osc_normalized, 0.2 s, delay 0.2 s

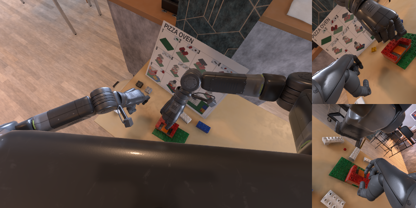R 239 -52 84, 0 0 -100, -84 54 0, 13, tips 18 27 106, 18 67 108, 7 43 68, -10 41 60, -22 40 54. L 289 105 92, 0 0 -100, -71 70 0, 22, tips 16 -21 107, 17 -72 108, 6 -44 74, -10 -40 66, -21 -39 59. Base. Head 5 66. Camera 55 7 692, 39 3 -92, 9 -100 0

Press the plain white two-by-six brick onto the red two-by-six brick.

[-0.018, -0.158, 0.048, -0.001, -0.004, -0.333, 0.70, 0.000, 0.000, 0.000, 0.000, 0.000, 0.000, 0.000, 0.002, 0.008, 0.000, 0.000, 0.000, 0.000, 0.000, 0.000, -0.001, -0.002, 0.001, 0.000, 0.000, 0.000, 0.54, 0.000, 0.000, 0.000, 0.000, 0.000, 0.000, 0.000, 0.000, 0.000, 0.000, 0.000, 0.000, 0.000, 0.000, 0.000, 0.000, 0.000, 0.000, 0.000, 0.000]
